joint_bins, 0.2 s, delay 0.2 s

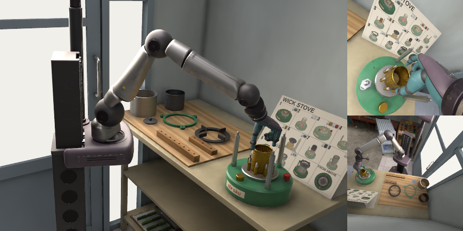R joints 33 34 0 78 35 46 -64, 603 -251 189, -1 0 -100, 98 19 -1, 55, tips 15 -1 124, 15 94 125, 7 43 74, -10 41 65, -21 40 57. Torso joints 616. Base. Camera -28 -1377 776, 23 90 -37, 97 -22 6

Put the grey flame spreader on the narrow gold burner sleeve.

129 123 130 123 127 138 127 95 128 129 128 129 127 128 128 128 128 128 128 128 128 128 128 128 128 128 128
